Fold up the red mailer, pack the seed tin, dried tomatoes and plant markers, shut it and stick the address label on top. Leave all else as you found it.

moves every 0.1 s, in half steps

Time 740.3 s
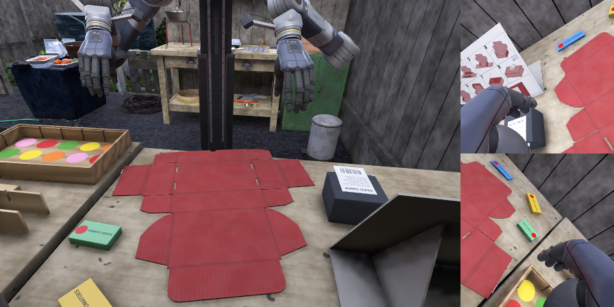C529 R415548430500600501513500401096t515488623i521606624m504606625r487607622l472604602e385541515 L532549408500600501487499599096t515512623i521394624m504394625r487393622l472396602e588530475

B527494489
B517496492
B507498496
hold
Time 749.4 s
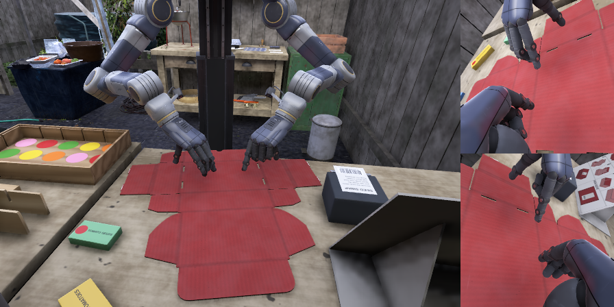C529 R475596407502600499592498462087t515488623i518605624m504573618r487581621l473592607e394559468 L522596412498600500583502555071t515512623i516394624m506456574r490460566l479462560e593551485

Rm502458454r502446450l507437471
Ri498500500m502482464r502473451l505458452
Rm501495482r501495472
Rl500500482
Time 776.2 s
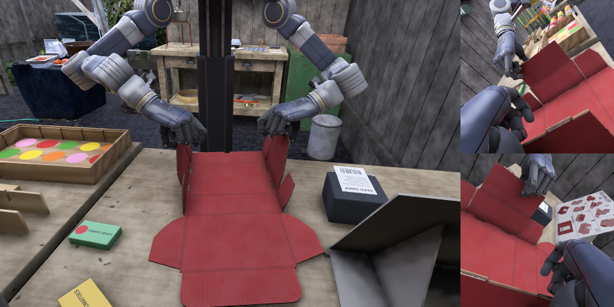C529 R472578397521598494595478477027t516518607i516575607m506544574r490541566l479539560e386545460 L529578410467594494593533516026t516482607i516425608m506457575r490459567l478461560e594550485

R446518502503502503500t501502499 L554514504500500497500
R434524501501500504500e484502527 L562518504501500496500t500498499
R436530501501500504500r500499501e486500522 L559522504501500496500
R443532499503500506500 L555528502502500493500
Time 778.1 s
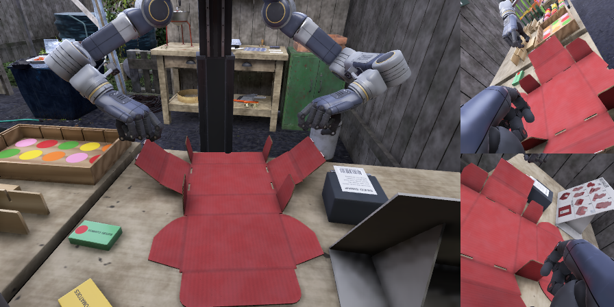C529 R445574396514599497596486476026t517518606i516575607m506544574r490540566l479539560e377539467 L556573411474597496595526516026t516481607i516425608m506457575r490460566l478461560e601543489

B501503497
B505511488
B509520479
B509521478
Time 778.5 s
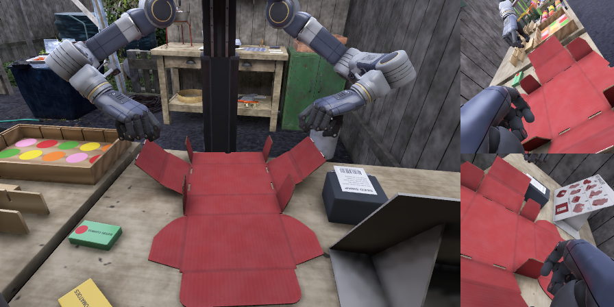C529 R445574396514599496595486472026t517518606i516575607m506544574r490540566l479539560e380539470 L556573406474597497596526512026t516481607i516425608m506457575r490460566l478461560e605543483

B505513487
hold
hold
L487494507
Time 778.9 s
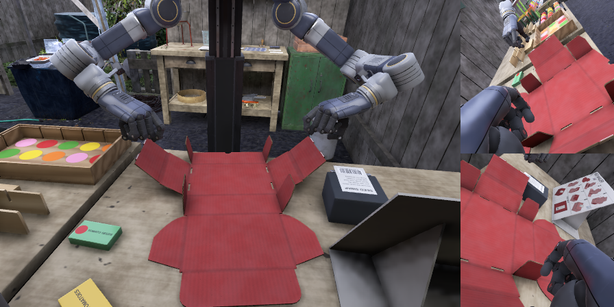C529 R447574396513599496595486471026t517518606i516575607m506544574r490540566l479539560e382539471 L558573405474597497596526511026t516481607i516425608m506457575r490460566l478461560e607543480

hold
hold
hold
hold
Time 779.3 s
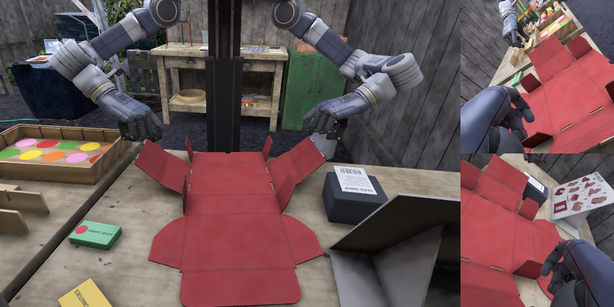C529 R446574396513599496595486471026t517518606i516575607m506544574r490540566l479539560e382539471 L557574405474597498596526511026t516481607i516425608m506457575r490460566l478461560e607543480

hold
hold
hold
Lt500501503i499497505m500500503
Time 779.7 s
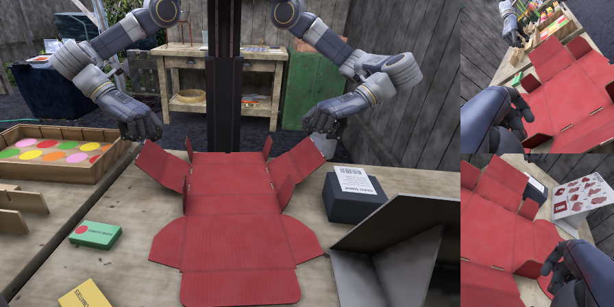C529 R446574396513599496595486471026t517518606i516575607m506544574r490540566l479539560e382539471 L557573405474597497596526511026t516482607i516425608m506457575r490460566l478461560e607543480

Lt501508511i500488513m499497519r500503509l500500502
Lt501519516i502477516m498476541r499495534l502503521
Lt500526513i504476511m498453544r496464554l498480544
Lt500522506i505486504m499442530r498436544l491446542
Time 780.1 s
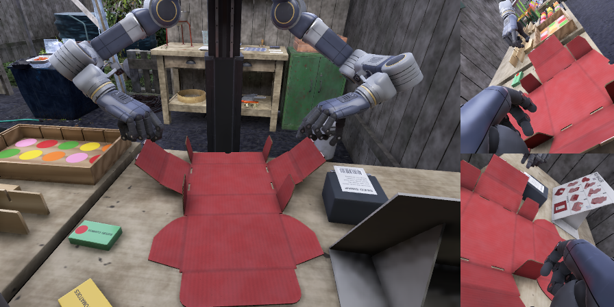C529 R446574396513599496595486471026t517518606i516575607m506544574r490540566l479539560e382539471 L557573405474597497596526511066t517499623i518401625m504436615r489455602l480462583e607543480

Lt498513500m500464511l491440522
Li502497499m500481500l496455499
Lm500492499r500486498l500480493
Ll501492496
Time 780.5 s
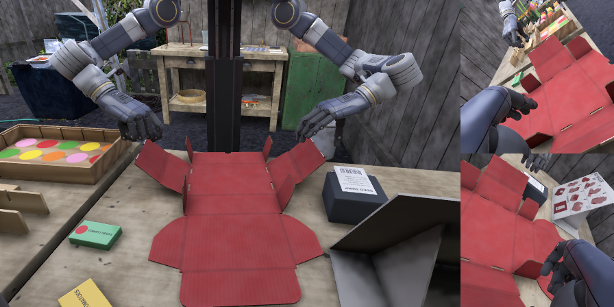C529 R446574396513599496595486471026t517518606i516575607m506544574r490540566l479539560e382539471 L557573405474597497596526511096t516512623i521397625m504395625r488396622l472398603e607543480

Rt500499503i500503505m500500503
Rt502493511i500512514m499501518r500497509l500500502 Li500497499l500498499
Rt499482517i501523517m498520540r498510538l501499522
Rt498474514i504524511m498554546r497538553l498520545
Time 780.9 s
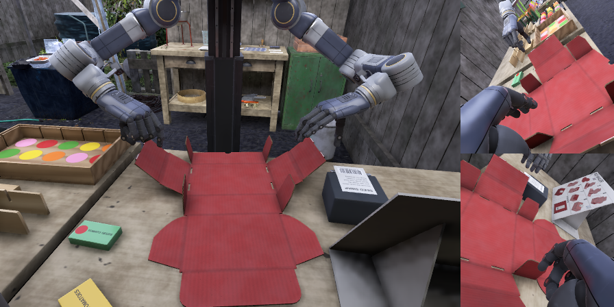C529 R446574396513599496595486471041t518511617i516589622m505545594r490537580l479538565e382539471 L557573405474597497596526511096t515512623i521396625m504393625r487393622l472395602e607543480

Rt498477506i505514503m499554531r497565543l492554542 Ll500501501
Rt500488500i504506499m500538510r498558518l492560522 Ll500501500
Rt499495499i502503499m500519500r501527502l495545499
Rr501512498l500520493
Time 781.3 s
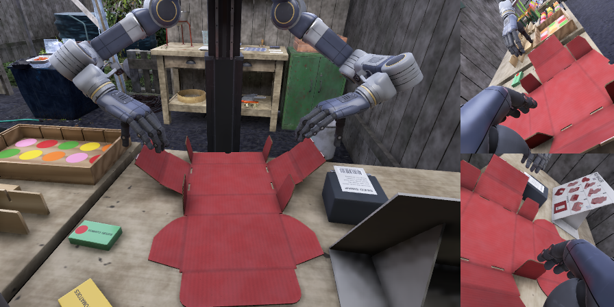C529 R446574396513599496595486471096t516488623i521605624m504603625r487602623l471600605e382539471 L557573405474597497596526511096t515512623i521395625m504393625r487393622l472399604e607543480

Rm500506500
R511498520499494501500t500511501i500488501m500490500r500495499l501493503 L489498494504504496500t500488501i500508501m500508500r500507500l500507503
R533498554494480506500i500483501m500488500r500489500l500490505 L465498476514510489500t500483501i500512501m500512500r500512500l500511505
R548500581491470508500t500515501m500488500r500489500l500490505 L448500461521514482500m500512500r500511500l500512504
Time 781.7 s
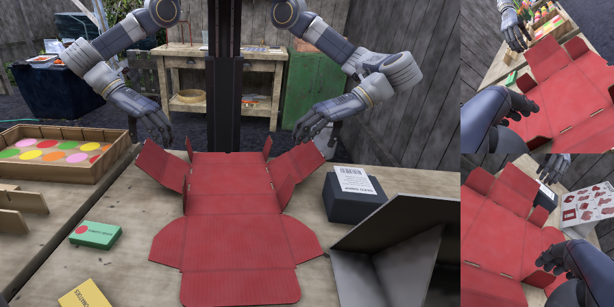C529 R451574403511599494597488481081t515498624i521592625m504595625r488597622l473593608e382540473 L552573401479598506598520508080t516499624i521406627m504403625r487402622l473409609e606540473

R553502588490468510500t500512500i500488500m500488500r500489500l500488502e494502520 L443500458523516480500t499488500i500505498m500512500r500511500l500513501
R550504586489472508500t500513500i500487500m500488500r500489500l500489501e493502521 L447504460521516482500t499486500i500507499m500512500r500511500l500511500
R543510578486478508500t500513500i500487500m500488500r500489500l500488500e497510528 L454512464517512486500t500486500i500510500m500512500r500511500l500510500
R534518573483484505500t500512500i500488500m500488500r500489500l500489500e501520541 L461520468510508490500t500488500i500512500m500512500r500512500l499512500
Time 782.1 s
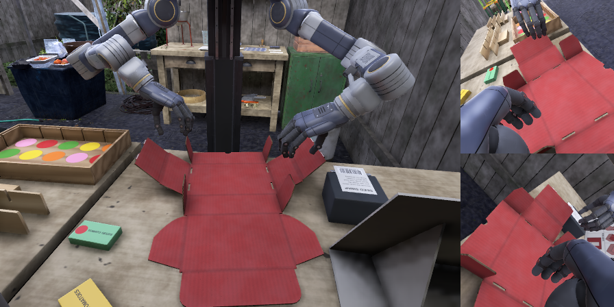C529 R461576421506599486600494501051t515513624i521577625m504581625r488584622l473579609e381541479 L542575393493597522600508500052t515484624i521416626m504417625r487416622l473423609e596531452

R527526565479490501500t500510500i500488500m500488500r500488500l500488500e505526559 L471530473504506493500t500490500i500511500m500512500r500512500l500511500
R523534558476496501500t500509500i500489500m500488500r500488500l500490500 L478538477t500491500i500512500m500512500r500512500l500504500
R519536551477500500500t500509500i500495500m500490500r500488500l500495500 L480542480501500499500t500492500i500512500m500512500r500512500l500503500
R514538537482500498500t500508500i500497500m500495500r500494500l500498500 L487544484500500500500t500498500i500511500m500505500r500506500
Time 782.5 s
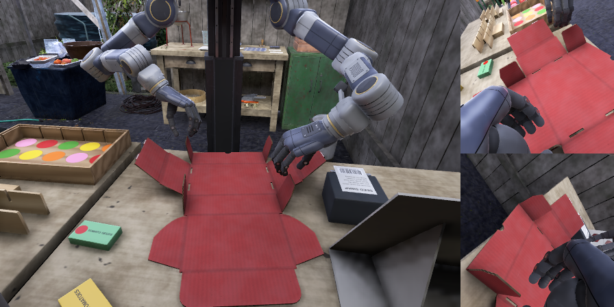C529 R465584432506595469600495505027t515525625i521566625m504567625r488569622l473568609e382547495 L537584387496597525600505498027t515473624i521430626m504432626r487431622l472431609e586531444

R508540520489500500500t500504500m500496500r500495500 L494542491t500497500i500506500m500505500r500506500
R504540510m500499500 L497542497t500497499i500502499m500501499
R500540503t501508498i500495499m500496499 L500542500t501488497i500505498m500504499
R500532500t500501500i500499500m500499500 L500532503t500499500i500502500m500501500
